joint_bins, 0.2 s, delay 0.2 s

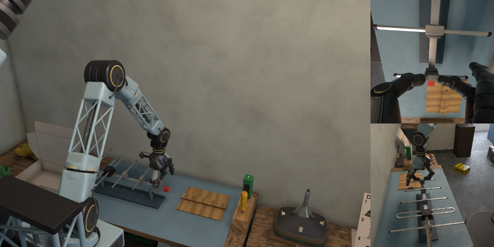R joints -15 35 -17 114 19 32 -22, 660 15 920, 2 0 -100, 99 12 3, 26, tips 0 -27 157, 30 95 176, 0 22 160, -30 95 176. Torso joints 537. Camera -643 -759 2048, 79 39 -47, 45 -89 2

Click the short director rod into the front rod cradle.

128 129 128 128 128 127 128 18 128 128 128 128 128 128 128 128 128 128 128 128 128
